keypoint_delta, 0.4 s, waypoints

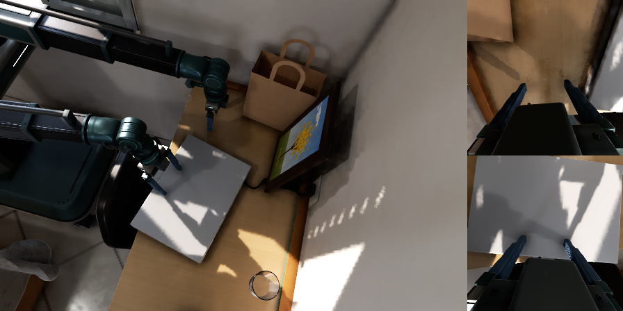R -112 943 314, 32 93 -16, -45 0 -89, 80. L 15 960 548, 0 100 0, -25 0 -97, 80. Camera 993, 8 92 39, 100 -9 0

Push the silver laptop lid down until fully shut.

R506502496490503507490504507
